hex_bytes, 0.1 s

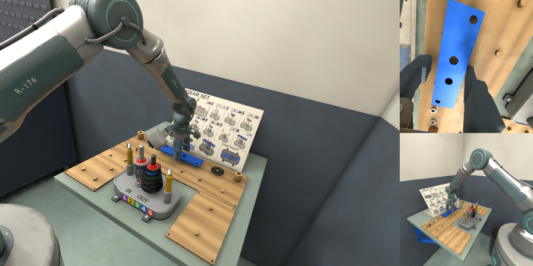R -24 482 679, 1 100 0, -44 0 -90, 68. Base. Camera 503, 7 45 89, 99 -16 0

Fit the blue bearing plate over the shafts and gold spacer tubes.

7FD7F48098008008003F9800800800
